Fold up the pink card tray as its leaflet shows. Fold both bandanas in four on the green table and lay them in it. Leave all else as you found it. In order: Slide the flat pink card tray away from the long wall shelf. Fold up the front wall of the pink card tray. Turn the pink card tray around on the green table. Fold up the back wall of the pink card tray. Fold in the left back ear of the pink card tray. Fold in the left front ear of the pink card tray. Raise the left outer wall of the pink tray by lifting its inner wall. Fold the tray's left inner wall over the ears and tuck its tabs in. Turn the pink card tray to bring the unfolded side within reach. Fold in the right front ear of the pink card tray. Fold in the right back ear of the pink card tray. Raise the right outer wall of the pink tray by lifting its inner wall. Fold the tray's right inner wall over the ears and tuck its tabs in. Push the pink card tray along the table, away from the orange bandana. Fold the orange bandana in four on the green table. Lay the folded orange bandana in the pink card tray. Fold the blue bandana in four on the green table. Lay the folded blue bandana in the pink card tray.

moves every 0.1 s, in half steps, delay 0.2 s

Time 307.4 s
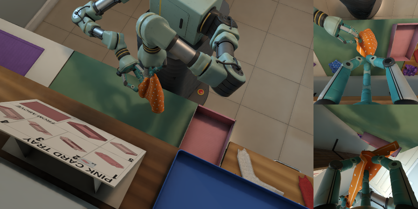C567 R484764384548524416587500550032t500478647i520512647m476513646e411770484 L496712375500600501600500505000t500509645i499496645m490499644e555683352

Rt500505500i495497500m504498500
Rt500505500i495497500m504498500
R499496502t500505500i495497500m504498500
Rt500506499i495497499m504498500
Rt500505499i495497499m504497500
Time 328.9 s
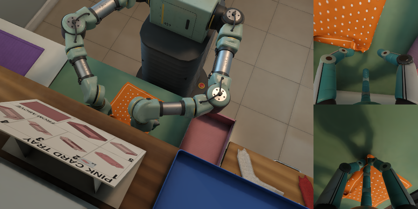C567 R441792360500600500543500590000t500493647i509502648m500503645e420715425 L487777338500600500597500525064t500540646i535480646m465480647e556724353

R501472503 L505492503500510500500
R503448504 L507484504502522501500
R506432505 L515476505502530501500
R510434507 L520474510500532500500
R513436506 L528472512500532500500
R514438507 L531468513500532500500
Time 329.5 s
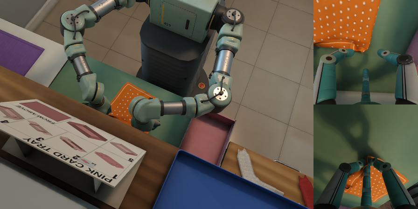C567 R441785360500600500543500590000t500493647i509502648m500503645e419711426 L488774338500600501599500514064t500540646i535480646m465480647e557722353

R515440510 L538466514500532500500
R519442512 L540464518500532500500
R521444513 L545464518500532500500
R522444513 L548464520500532500500
R524444514 L552462522503532504500
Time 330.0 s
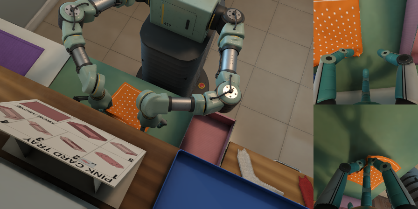C567 R444771362500600500543500591000t500493647i509502648m500503645e420702428 L495768341500600500599500489064t500540646i535480646m465480647e565717352

R523444516 L554462522504532509500
R525444517 L555462523506532514500
R528446516 L556464522506532519500
R529446517 L556466522507532521500
R529448517 L555468521507532521500
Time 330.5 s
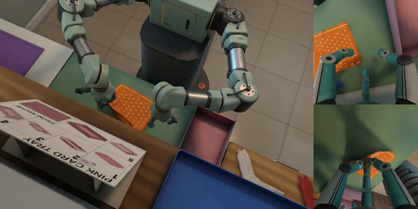C567 R449759365500600500543500590000t500493647i509502648m500503645e422695430 L506760346495600502593505464064t500540646i535480646m465480647e578713351

R529448519 L554470522506532523500
R529448519 L552472522504532522500
R530448520 L550476521504532524500
R530446520 L546480519502532523500
R530448520 L543482517501530525500
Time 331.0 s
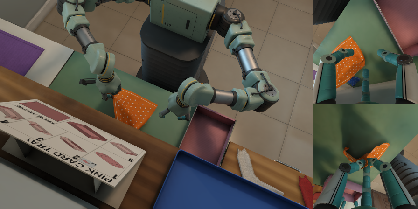C567 R456747368500600500543500590000t500493647i509502648m500503645e424687432 L518753351479597510579523442064t500540646i535480646m465480647e598716352

R529448519 L539484515501530525500
R529450519 L533488514500530527500
R529448519 L528494512498530526500
R528450521 L520498510498528526500
R528450521 L514502507496528527500
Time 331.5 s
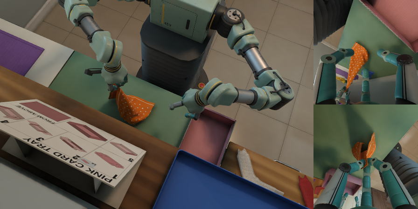C567 R463736372500600500543500590000t500493647i509502648m500503645e427680433 L528749354463591518556537426064t500540646i535480646m465480647e613720356

R526450520 L509506504496528527500
R525450517 L505510503495528529500
R525450517 L502512501495526529500
R523450516 L501512503492526530500
R521450515 L501508503492524530500
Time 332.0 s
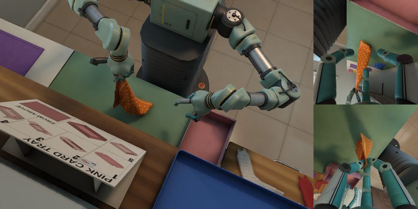C567 R469725376500600500543500590000t500493647i509502648m500503645e431673435 L531750356449583525529543415064t500540646i535480646m465480647e623727361

R520450514500502500500 L501506503491524531500
R519450516 L501502503491522531500
R518452513 L499500502489522530500
R514452512 L499500502489522530500
R513452511 L499500502487522531500
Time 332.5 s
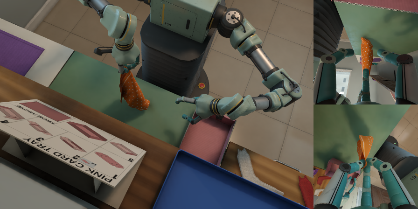C567 R474714379500600500543500590000t500493647i509502648m500503645e436667437 L531752356436571531501541409064t500540646i535480646m465480647e629733364

R509450509 L502500501487520531500
R507452508 L502498501486518533500
R505454507 L501500503486518533500
R502460505 L501500503486516533500
R500474504 L501500503486516533500
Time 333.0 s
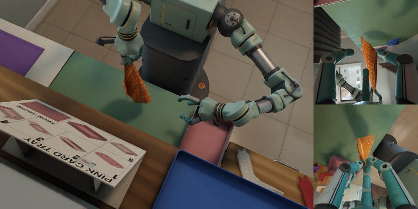C567 R477703380500600500543500590000t500493647i509502648m500503645e442661440 L531752355426557536477529407064t500540646i535480646m465480647e633738368

L499498502486514533500
L499498502483514534500
L499500502484512532500
L501500503489508521500
L500498504495504511500
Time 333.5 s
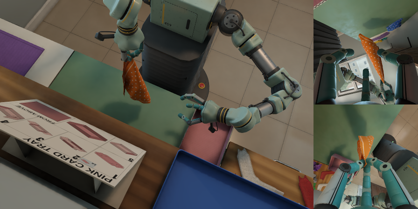C567 R478698381500600500543500590000t500493647i509502648m500503645e445658440 L531752356418541540460509409064t500540646i535480646m465480647e635744371

hold
hold
hold
hold
hold
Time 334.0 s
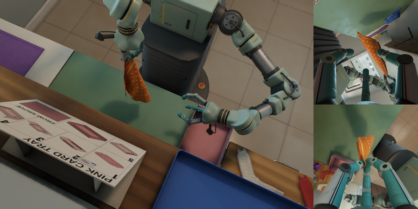C567 R478698381500600500543500590000t500493647i509502648m500503645e445658440 L531752356415534541457500410064t500540646i535480646m465480647e636746372

L498498504
R497498505
hold
hold
L498496504
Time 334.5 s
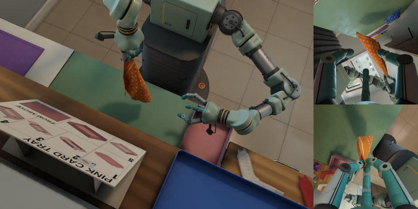C567 R477698381500600500543500590000t500493647i509502648m500503645e445658441 L531752356415534541457500410064t500540646i535480646m465480647e636746372

hold
hold
hold
hold
hold
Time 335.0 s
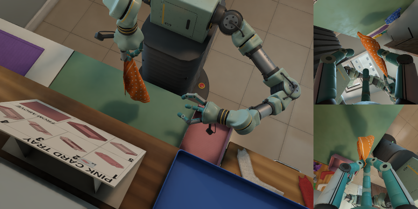C567 R477698381500600500543500590000t500493647i509502648m500503645e445658441 L530752356415534541457500410064t500540646i535480646m465480647e636746372

hold
hold
hold
hold
hold
